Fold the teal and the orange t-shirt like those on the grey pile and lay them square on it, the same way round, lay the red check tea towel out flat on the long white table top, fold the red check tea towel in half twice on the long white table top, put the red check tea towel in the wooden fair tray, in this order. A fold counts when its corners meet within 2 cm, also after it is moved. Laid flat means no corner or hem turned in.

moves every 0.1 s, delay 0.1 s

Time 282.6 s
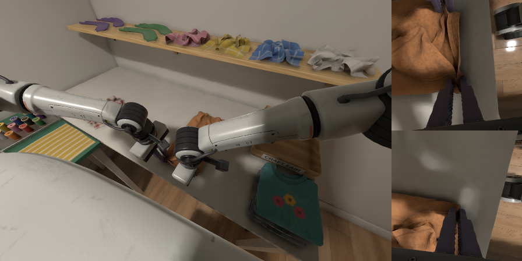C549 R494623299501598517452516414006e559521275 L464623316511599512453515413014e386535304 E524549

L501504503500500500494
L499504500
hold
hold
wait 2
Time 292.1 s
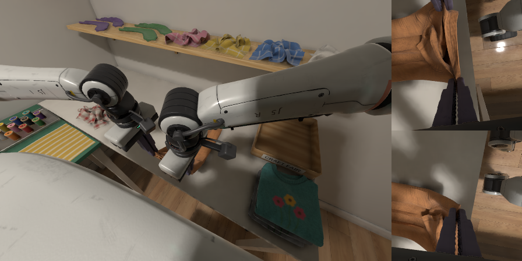C549 R491598291498599511452508413005e562509271 L460598308507600506453508412004e380529297 E524549

R498480497497500501500 L498480497496500502500
R498480497496500501500 L498481497496500502500
R499482497496500502500 L498482497497500502500
R499483498497500502500 L499483498497501502500
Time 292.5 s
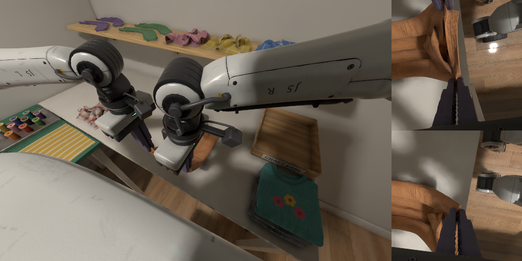C549 R490589289495600506452503412005e564507270 L459590306504600501453503412004e381527298 E524549

R499484498497500502500 L500484499497501501500
R499485499497500501500 L499485499497500501500
R499486499497500501500 L499486499498500502500
R499488499498499501500 L499488499498500502500
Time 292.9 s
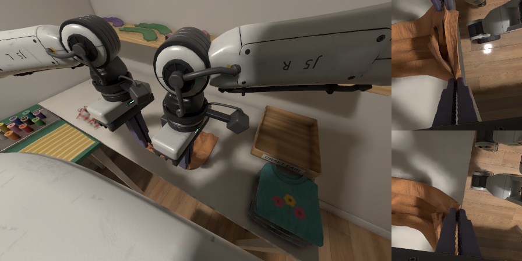C549 R489582289493600501452498412005e566506269 L458582306503600497452498412004e382524299 E524549

R500490499498500501500 L500490499498500501500
R500492500498500501500 L500492499498500501500e502493501
R500495500 L500495500
hold
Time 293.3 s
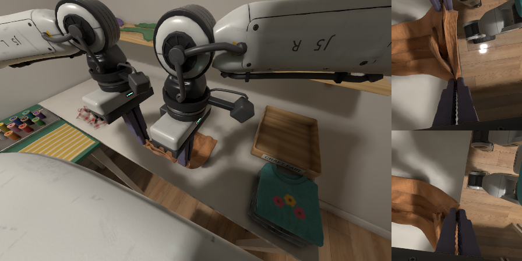C549 R489578288491600498453495412005e567505268 L458578305501600494452495412004e384522300 E524549

hold
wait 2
R500497498 L499497498499500500500
R499494497 L499494497
R499492496499500501500 L499493497499500501500
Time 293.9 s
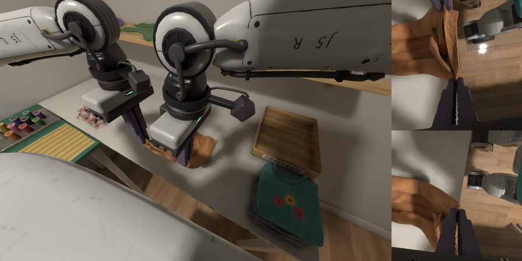C549 R489578288491600498453495412005e567505268 L458578305500600493452495413004e384521300 E524549

R499493496498500501500 L499493497499500501500
R500494497498500501500 L500493497498500501500
R500495498498500501500 L500494497498500501500
R501496499 L500496498498500501500
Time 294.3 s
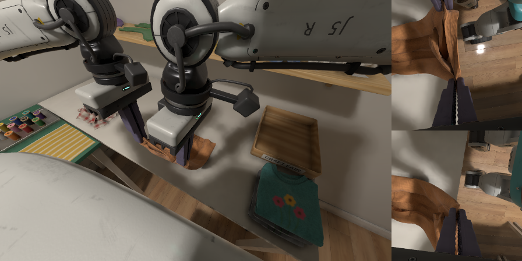C549 R489574287490599497453492412005e568504268 L458574304500600492452492413004e385520301 E524549

R501497499498500501500 L501498499498500501500
R501499500 L502500501
R502503502 L502503502499500501500
R504508504499500500500 L503507504
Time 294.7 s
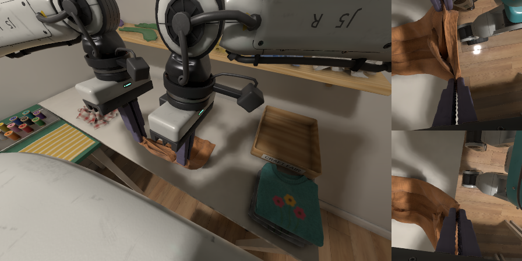C549 R489573286489599494453490412005e568504268 L458573303498599489452490413004e386519302 E524549

R506511506 L505511507
R507513509499500501500 L507514509499500500500
R507515510 L507515509
R507515510 L507514509
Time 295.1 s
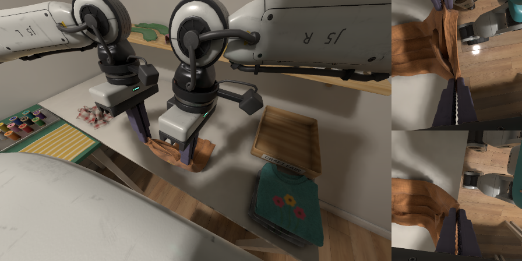C549 R491578289488599493453488413005e570508269 L460578306497599488452488413004e388520304 E524549

R507513509499499500500 L507513509500500500500
R507512509 L507513509499500501500
R507513509 L507513510
R507514510500500501500 L507513511
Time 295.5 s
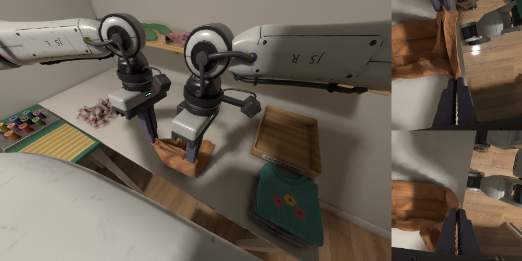C549 R494584293488599492454487412005e572512270 L464584310497599487452487413004e392521307 E524549

R508514511499500501500 L507513512499500500500
R508514513 L508515512
R509515515499500501500 L509515514499500501500
R509515515499500501500 L509515515499500501500e514499509
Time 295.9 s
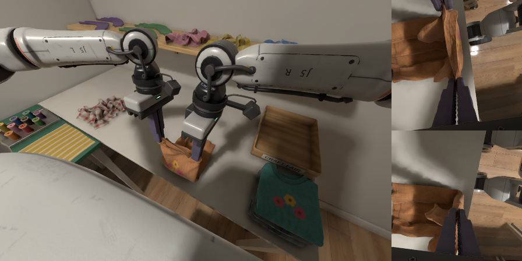C549 R498590298487599491454486413005e573516270 L467590315496599485452485414004e396522310 E524549

R509515516499500501500 L509515516
R509515516498500501500 L509515516499500500500
R509515515 L509515516
R509514514499500500500 L508514515499500501500
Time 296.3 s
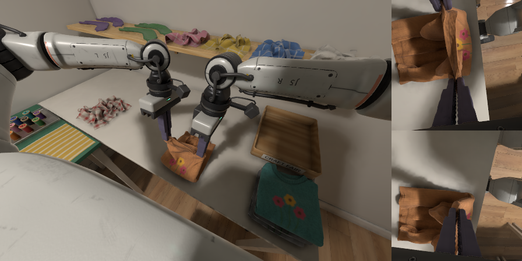C549 R502596305485598488454483413005e574522271 L471596322495598483452483414004e402523314 E524549

R508513513499500501500 L507513513499500501500
R507513513499500501500 L507513512499500501500
R507513512 L507512512
R506512511499500500500 L506511511499500500500
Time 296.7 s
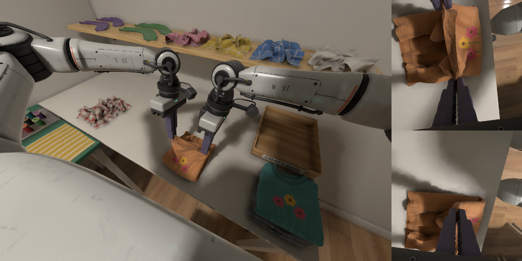C549 R505602311484598486454480413005e573527272 L474602328493598481452480414004e408525318 E524549

R505510510 L506511510499500500500
R505510509499500501500 L505511509499500501500
R505510509 L505510509499500501500
R505509508499500501500 L504508508
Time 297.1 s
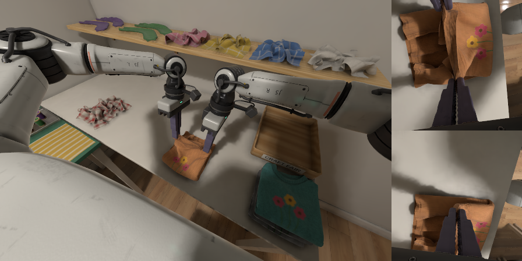C549 R508607315484597485454479414005e572531273 L477607332493598479452478415004e413527320 E524549

R504508507 L504508507
R504507506499500500500 L504507506500500500500
R503507506 L503507506499500501500
R503506505 L503506505
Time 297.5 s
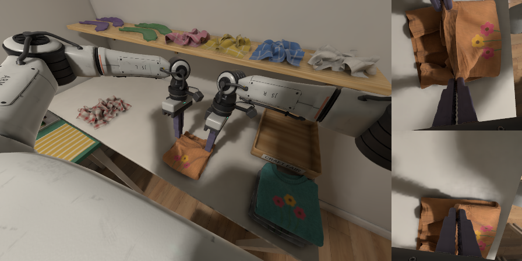C549 R510611318483597483455477414005e570534274 L479611335492597478453477415004e416529321 E524549

R503505504499500500500 L502505504
L501503503500500500500
R500501501
hold
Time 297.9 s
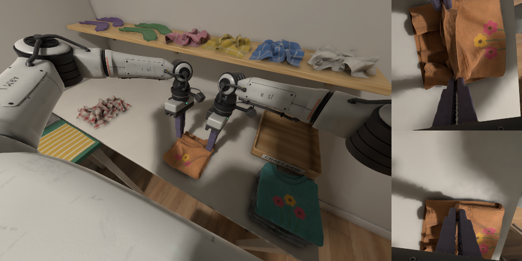C549 R511613320483597482455476414005e568536274 L480613337491597477453476415004e419530322 E524549

hold
hold
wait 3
R503505505499500501500 L503505505499500501500
R506511510 L506510510498500501500
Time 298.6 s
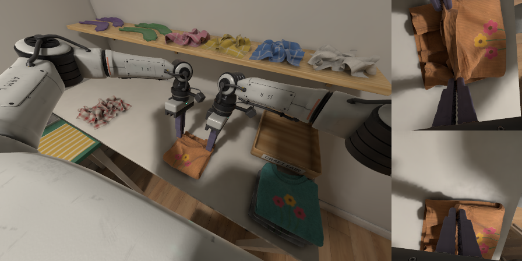C549 R511613321483597482455476414005e568536274 L480613338491597477453476415004e419530322 E524549

R506512511498499501500 L507512511498500501500
R505510509498499501500 L506510509498500501500
R504507507 L504508507
R504506506500500500511 L503506506500500500512
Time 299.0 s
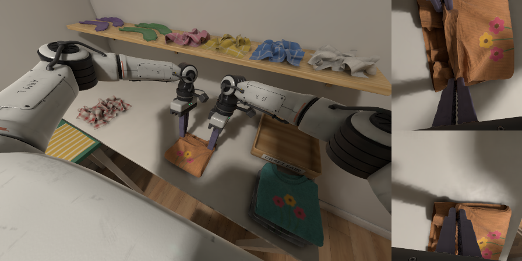C549 R513618325481596479456472415005e564540275 L482618342490596474453472416004e426533324 E524549

R502504504502500499500 L502503504502500499500
R502501503504501498521 L501501503504500498522
R503499504505501497500 L502499504506500497500
R502499505505500497521 L503499505506500497528
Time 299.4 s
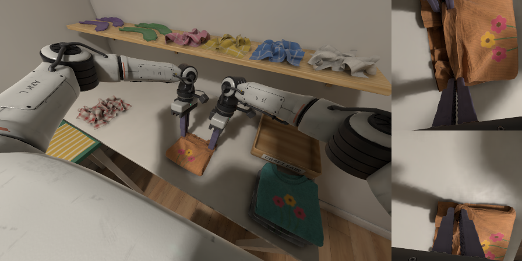C549 R514619327483597483455477414021e564540275 L483619344492597478453476415010e426533324 E524549

R502500506506500497500 L503500506506500497500
R504500507506501497500 L503501508506499497500
R505501509506501497500 L505501508506500496500
R505501510506500497500 L506501509506500496500
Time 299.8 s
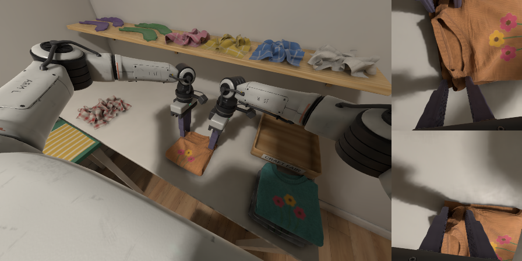C549 R516619329487599491453486413032e566538275 L485619346496599487452486413032e423533323 E524549

R505500510506500496500 L506501510506500497500
R506500511506501496503 L506500511506500497500
R506500511506501497500 L506499511505500497500
R506498511504500498508 L505498511504499498508e501496500
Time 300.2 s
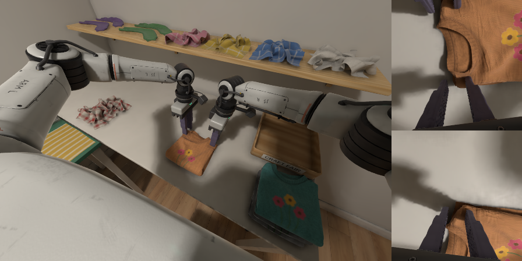C549 R518619334493600500452497412032e566536275 L487619351501600495452497413032e421532323 E524549

R505493509502500499500 L504494509e502494500
R503488505501500500510 L503488505501500499518
R500483499499500501500 L500482499499500500500
R497480494497500502506 L497480494496500502506
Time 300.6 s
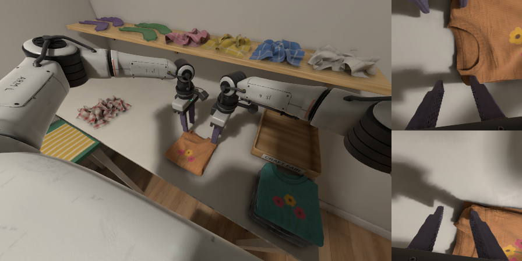C549 R520615337494600503452500412050e567534274 L489615354503600498452500412050e421530323 E524549

R494481489495499503500 L494482489495501503500
R492484487494499503500 L493485487495501503500
R495491490 L495491491496500502500
L498496496
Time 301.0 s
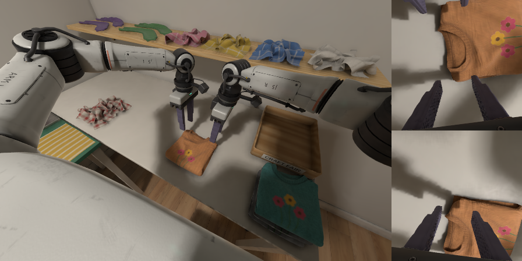C549 R517608333490599496453492412056e567531274 L486608349499600491452492413056e421527323 E524549

hold
hold
R499505499499500501500 L501505499
R498510498 L501511498499500501500
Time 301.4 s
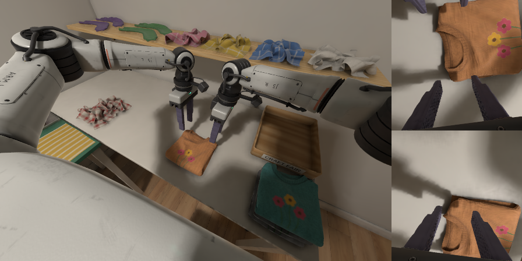C549 R517608332490599496453492412056e568531274 L486608349499600491452491413056e421527323 E524549

R499514498499500501500 L501515497498500502500
R499515498498500502497 L501515497497500502500
R500516498498500502500 L500516497497500501500
R499516499498500502500 L500516498497500501500
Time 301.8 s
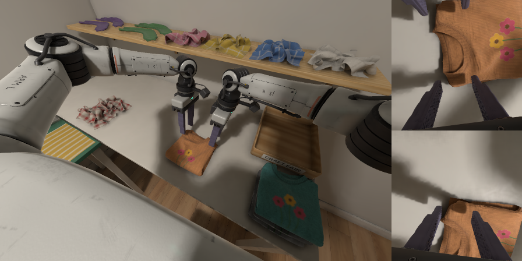C549 R517614331487599493453488412056e567534274 L487614348497599487452487413056e423529323 E524549

R500515499 L500515499
R500513500 L500513500
R501511500 L500512500
R500510500 L500510500
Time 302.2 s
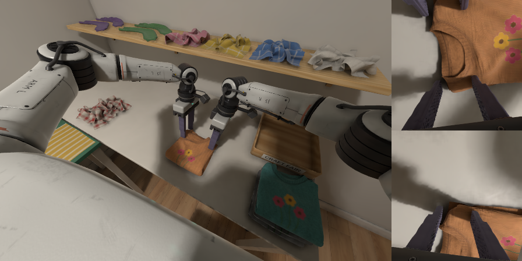C549 R517620331486599492453486413053e567539274 L487620347496599485452485413056e425533324 E524549

R500508500 L500508500
R500506500500500500497 L500506500500500500494
R500504499 L500504499
R499503498499500501492 L499503498499500501490
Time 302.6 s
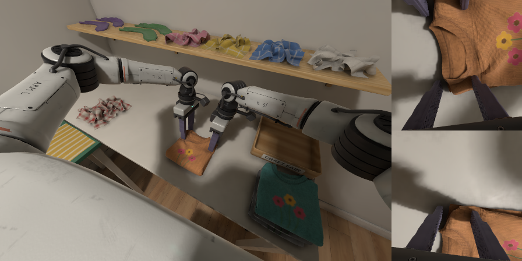C549 R517623331486599492453486413053e566541275 L487623348496599485452485413055e426534324 E524549

R499503498498499501500 L499503497498500501500
R498502497498499501495 L499503497498500501494
R497503496497500501500 L498503496497501501500
R497502496497500502492 L498503497497501501490
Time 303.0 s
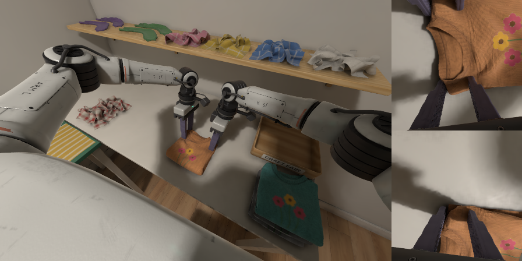C549 R517623331485598491454485412041e566541275 L486623347495598483452483414042e426535324 E524549

R497503495497500502500 L498503496497500501490
R497502495497500502496 L498503496497500502497
R497503495496499502500 L498503496497500502500
R497502496496499502494 L497503496497500502494
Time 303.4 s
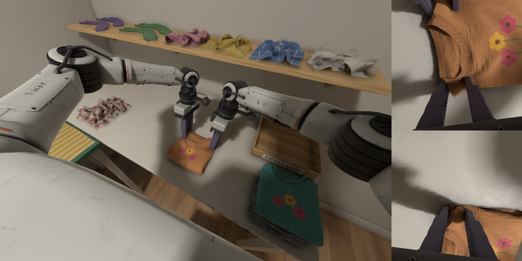C549 R516623329483598488454481413031e565542275 L486623346493598480452479415031e428535325 E524549

R496503495496499502500 L497503495496500502500
R497502496496500502496 L498503496496500502495
R496503495496500502500 L498503496497500502500
R497503495496500502494 L498504497498500501494
